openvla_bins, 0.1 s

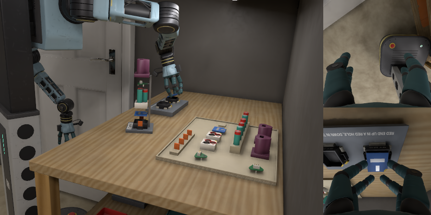R 69 -69 1349, 27 95 12, 38 -23 90, 40, tips 19 -27 131, 19 29 131, -19 14 128, -19 -14 128. L -504 203 1542, -5 96 27, 64 23 -73, 112, tips 19 66 131, 19 -66 131, -19 -66 131, -19 66 131. Base. Camera 1224, 5 -96 -27

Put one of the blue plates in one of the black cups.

128 129 128 128 128 128 57 128 128 128 128 128 128 128 128 128 128 128 128 128 128 128 128 128 128 255 128 128 128 128 128 128 128 128 128 128 128 128 128 128 128
